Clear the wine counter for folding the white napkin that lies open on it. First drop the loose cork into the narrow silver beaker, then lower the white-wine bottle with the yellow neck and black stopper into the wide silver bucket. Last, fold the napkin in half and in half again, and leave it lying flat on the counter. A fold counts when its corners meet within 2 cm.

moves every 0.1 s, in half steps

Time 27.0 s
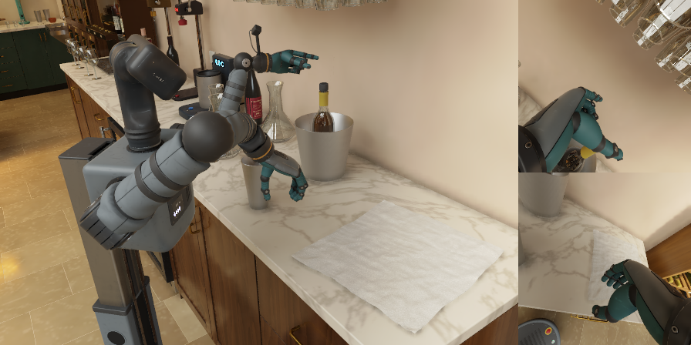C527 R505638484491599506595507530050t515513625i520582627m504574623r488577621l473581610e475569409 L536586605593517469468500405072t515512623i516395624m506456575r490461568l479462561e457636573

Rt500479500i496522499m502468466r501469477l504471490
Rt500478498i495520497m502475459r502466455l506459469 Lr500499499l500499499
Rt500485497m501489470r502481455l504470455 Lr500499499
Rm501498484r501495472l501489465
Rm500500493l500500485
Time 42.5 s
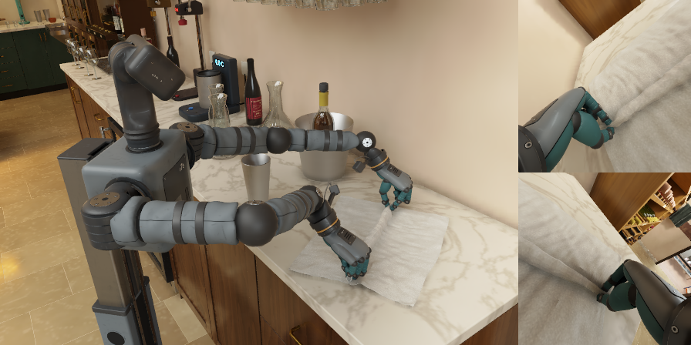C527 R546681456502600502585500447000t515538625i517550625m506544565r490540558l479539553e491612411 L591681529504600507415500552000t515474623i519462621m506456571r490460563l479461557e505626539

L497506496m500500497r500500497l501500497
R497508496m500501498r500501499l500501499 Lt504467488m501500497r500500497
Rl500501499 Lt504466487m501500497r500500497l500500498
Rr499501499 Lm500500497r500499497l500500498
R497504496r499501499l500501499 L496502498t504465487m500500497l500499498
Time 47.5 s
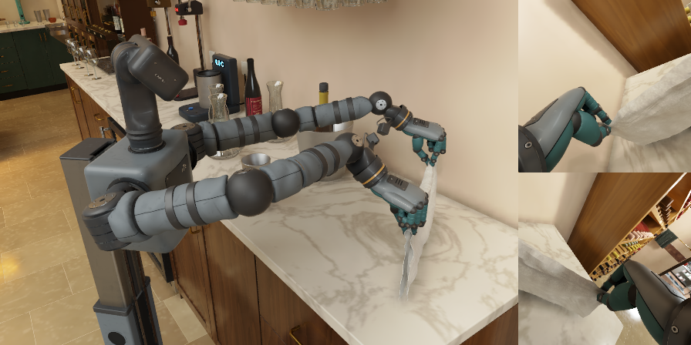C527 R571640441517599496587484453000t515538625i517550625m506545563r490543555l478542551e489594410 L610639518531595503412527540000t510469623i519461621m507455563r490457556l478458551e509610531

R457520518 L452520518e473520569
R447526520501500498500 L444526521e466524570
R441530523 L438530524501500503500e464522565
R437530526498498499500 L435528525e460516560
R433534529 L430532527500502504500e455514558
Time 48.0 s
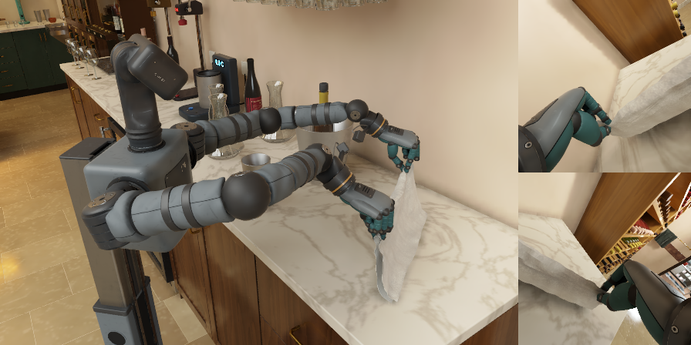C527 R556647448518598496587482454000t515538625i517550625m506545563r490543555l478542551e488594405 L594647525529596504412525540000t510469623i519461621m507455563r490457556l478458551e498615552

R430534531 L429534529e449508555
R429536533 L428536530500502504500e448506549
R429538533 L430538531
R432544532498498499500 L433542530
R435548530 L435546530500502504500
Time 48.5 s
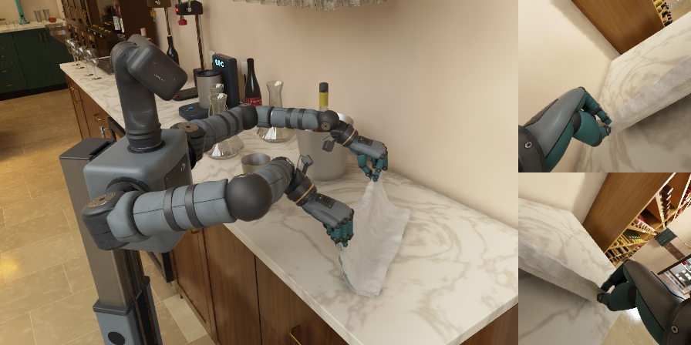C527 R539657457519598495587481454000t515538625i517550625m506545563r490543555l478542551e489596408 L577657534527596504411523540000t510469623i519461621m507455563r490457556l478458551e481617567

R439552527 L438550529
R442556526e513556523 L442554526501500503500
R444554525498498499500e512578515 L445554523501500503500
R448550523e509580518 L449550521500502504500
R453542521e502570521 L454540519
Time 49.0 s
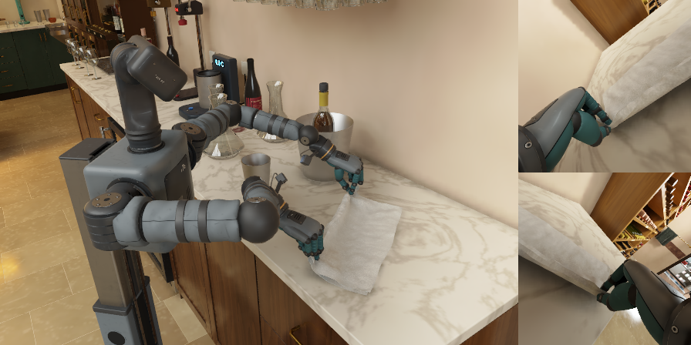C527 R522673465520598495587480456000t515538625i517550625m506545563r490543555l478542551e491612413 L561673542523597503411520542000t510468623i519461621m507455563r490457556l478458551e468616574

R457534518e499560520 L460532517501500503500
R463526515e496552516 L463526515501500503500
R471518512e495542513 L469520511
R481510506e496526512 L481510506
Re498510504
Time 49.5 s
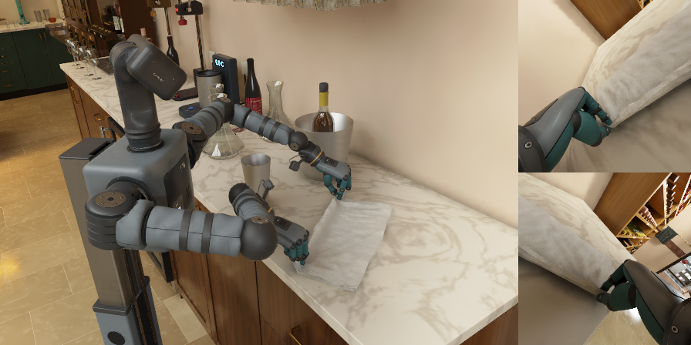C527 R515679469520598495587480456000t515538625i517550625m506545563r490543555l478542551e491624417 L553679546522597504411519542000t509468623i519461621m507455563r490457556l478458551e463613576

hold
L497498496
hold
hold
R498498499 L498498499
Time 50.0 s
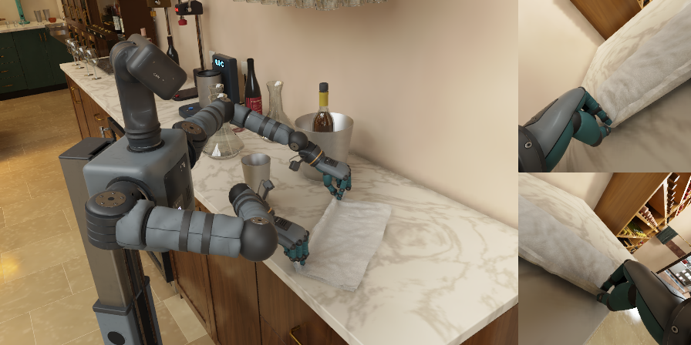C527 R515679469519598495587480456000t515538625i517550625m506545563r490543555l478542551e491625417 L553679546522598504411518542000t509468623i519461621m507455563r490457556l478458551e463613576

L501498498
hold
R498500499
L496498498
hold
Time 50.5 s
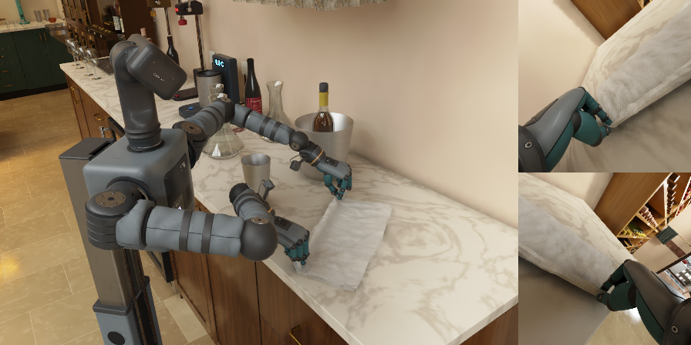C527 R515679469519598495587480456000t515538625i517550625m506545563r490543555l478542551e491624417 L554679546522598504411518542000t509468623i519461621m507455563r490457556l478458551e463613575

hold
R496498498t505536482i507467480 Lt509471489i505521485
R496496498t503519492i503484492m500499503r500500503l501499502e498512499 L496496498t507484495i501504496m500501503r500501502l500501501
Rt501491499i499513500m500500506r500499504l501498505e496516498 L496494498t506506501i497475505m500502507r500501505l501502506
R499496497t500475500i498529500m500498508r500499506l501497506 L497494496t505519502i496459505m500501507r500503509l501502505
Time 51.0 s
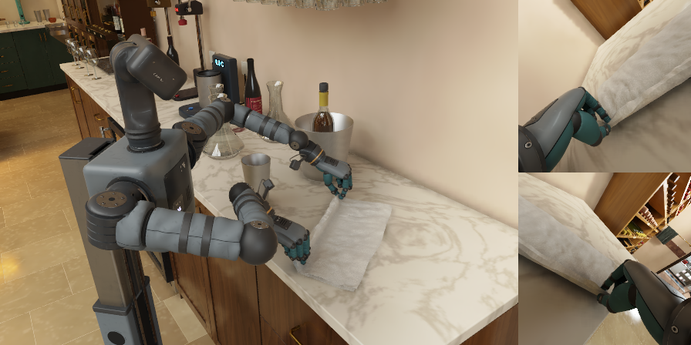C527 R515678469519598495587480456000t515535624i516555625m506544567r490542559l479540554e490626417 L554678546522597504411518542002t513469623i517448624m507457568r490458559l479460554e463613576

R499496497t501472500i499532500m500499507r500499504l500499506e498508499 L497496496t506523502i496458503m500500506
R498494499t500482500i499520500m500501503 L497494496t502515501i499478500m500500505l500500502
R496482498i500506500m500501503r500500502l500500502 L496482498t500505500i500495499r500500502l500500502
R496468498t500499500m500500502r500500502l501500501 L496468498
R496456498i500499500r500500502 L497454496l500500502
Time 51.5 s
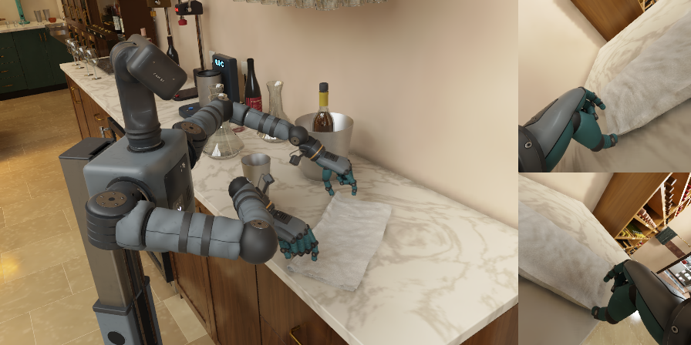C527 R515674469519598495587480456036t515512624i515582626m506544574r490541563l478539559e490625416 L554674546522598504411518542036t515488624i515418625m507457574r490460566l478461558e462613576

R496448498r500500502 L497446496
R498452499e506458501 L496452498
R498464499r500499501e504462505 L496462498
R496480498r500499501e502478505 L497480496
R496494498
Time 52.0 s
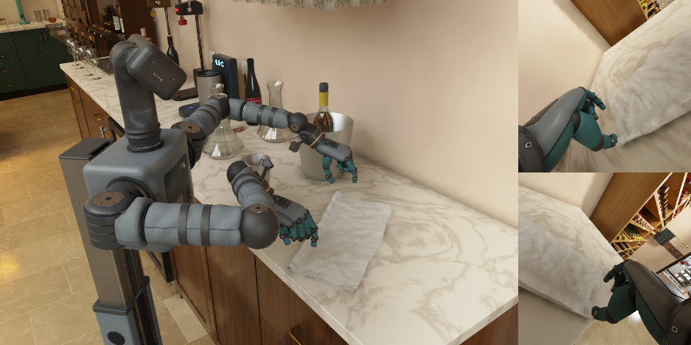C527 R515663469520598495587480455036t515512624i515581626m506544574r490540566l479539559e492617416 L554664546522598504411518542035t515488624i515418625m507457574r490460566l478461559e460611576

hold
L498498499
hold
L496498498
R498500499498498499500 L497498496500502500500
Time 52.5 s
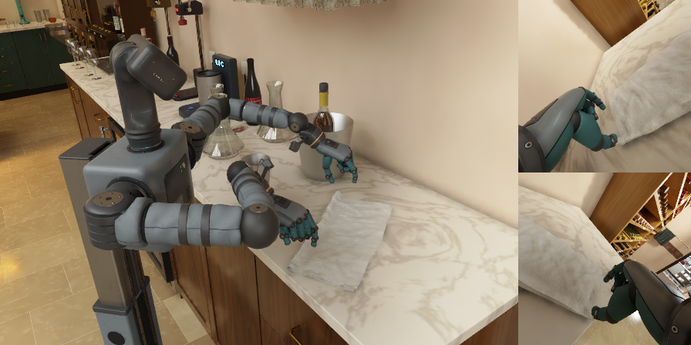C527 R515664469519598495587480456036t515512624i515581626m506544574r490540566l479539559e492617416 L554664546522598504411518542035t515488624i515418625m507457574r490460566l478461559e460611576

R501500503498492499500 L498498490502506501500
R505500507498486499500 L503498481503512499500
R511502510497478501500 L508500468504522500500
R517504515497470501500 L511500461504528500500
R519504519497466501500 L511500456506532501500
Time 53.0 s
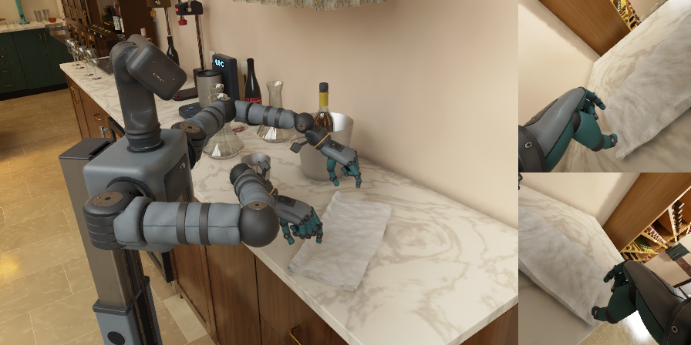C527 R518664472520598496594480472036t515512624i515581625m506544574r490540566l479539559e492615414 L556664540522597503419517556035t515488624i515418625m507457574r490460566l478461559e464613575

R519504521496464503500e498502486 L512500455507534499500
R519504521495464502500e498506481 L511498452505534498500
R519506519496464500500e498504483 L510498454506534501500
R519504519497464501500 L512500455506534501500
R517506520497464501500 L513502453507534499500
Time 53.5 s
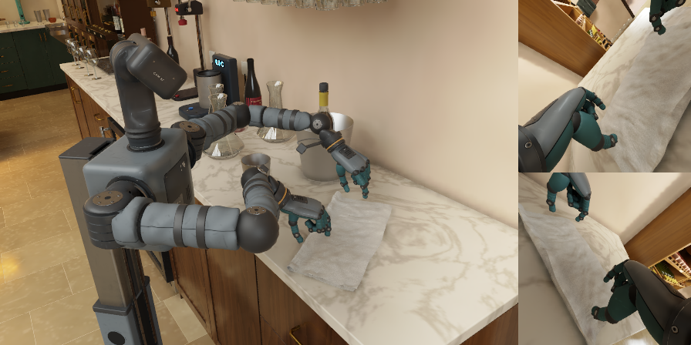C527 R524666478519598498598481506036t515512624i515581625m506544574r490540566l479539559e491614410 L560664527522597501441512580035t515488624i515419625m507457574r490460566l478461559e475616570

R519506521496464500500 L510500454507534499500
R519504521496464500500 L512498455506534501500
R519504521497464501500 L512500455506534501500
R519504521497464501500 L512500455507534499500
R517504520496464503500e499512497 L509500455507534499500
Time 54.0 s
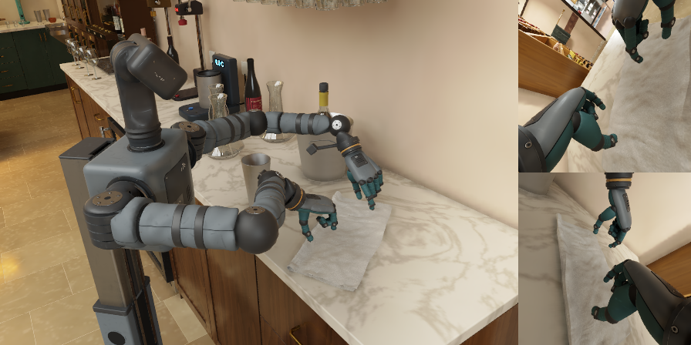C527 R530668484518598500590483540036t515512624i515581625m506544574r490540566l479539559e491613407 L564665515522597500471506595035t515488624i515419625m507457574r490460566l478461559e488620562

R516504522495464502500 L509500455504534500500
R516504522496464500500 L509500455504534500500
R515504523496464500500 L508502454506536501500
R514504525494466499500 L503502454506536501500
R512502529492466498500e504504527 L501502455506536501500
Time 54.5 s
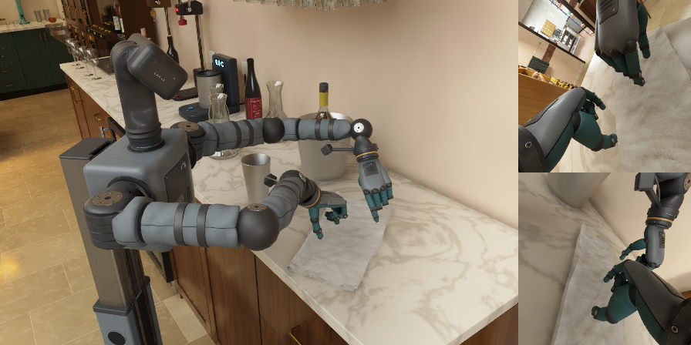C527 R536669492517599500569488572036t515512624i515581625m506544574r490540566l479539559e491613410 L567666501521598498508501600035t515488624i515419625m507457574r490460566l478461559e500621549

R507502530489464499500e504518531 L497504458505534503500e539494437
R503500533488466498500e503524538 L492504462504534505500e532486438
R491500538485470494500e501518546 L480508469503534504500
R481500542481476493500 L465514475501532507500
R479496536484484492500 L465512484501522507500
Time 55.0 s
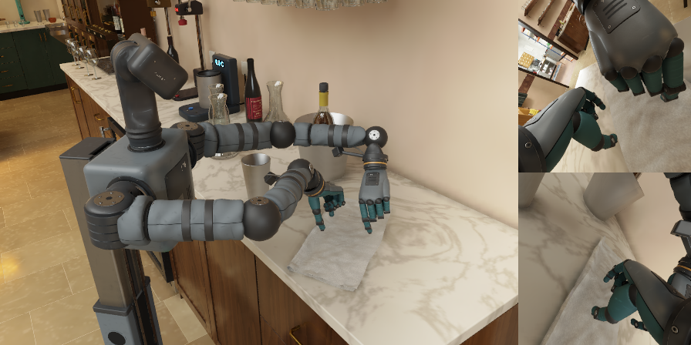C527 R535670503521597491546498589036t515512624i515581625m506544574r490540566l479539559e492616421 L563668493515599494539500592035t515488624i515419625m507457574r490460566l478461559e507620536

R484496523490490493500 L473508491500514504500
R491498509495494497500 L485504494501508503500
hold
hold
hold
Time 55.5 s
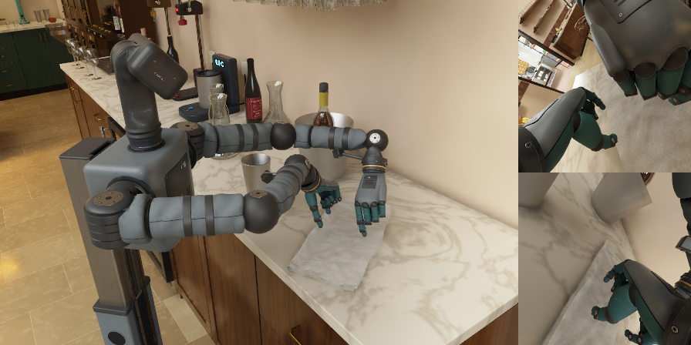C527 R534669505523597489543500590036t515512624i515581625m506544574r490540566l479539559e492614425 L561669492513599494543500590035t515488624i515419625m507457574r490460566l478461559e507621535

hold
hold
L494498499
hold
L494500499
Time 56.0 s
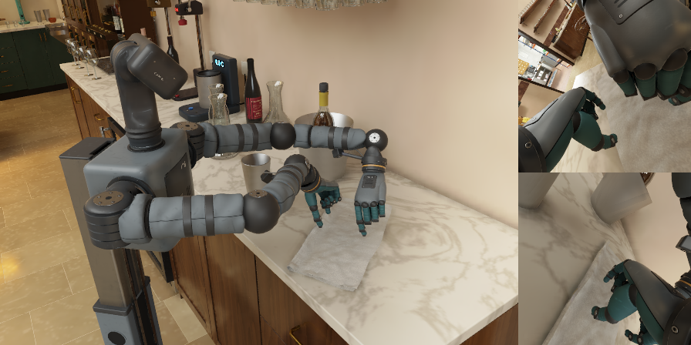C527 R534669505523597489543500590036t515512624i515581625m506544574r490540566l479539559e492614425 L561669492513599494543500590035t515488624i515419625m507457574r490460566l478461559e507621535

R496498500
hold
hold
R496512498 L493510501
R496526500501502498500e499528506 L489524503499500497500
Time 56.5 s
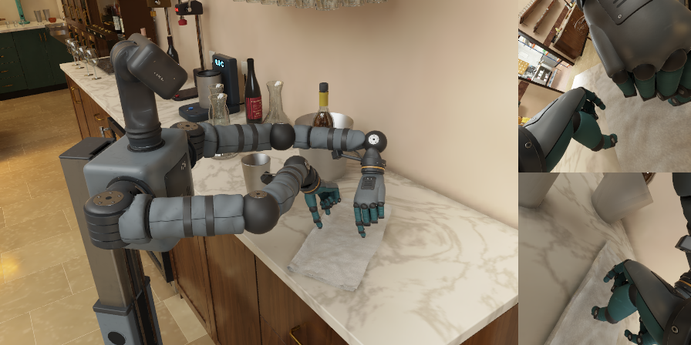C527 R534671505523597489543500590036t515512624i515581625m506544574r490540566l479539559e492615426 L560671492513599494543500590035t515488624i515419625m507457574r490460566l478461559e507621536

R496532503e497540510 L487530504
R496530503500502500500e495534509 L487530504501500498500
R496528500e495526509 L490528502
R496526498e496518507 L493526501
R496520498e498512508 L496520500
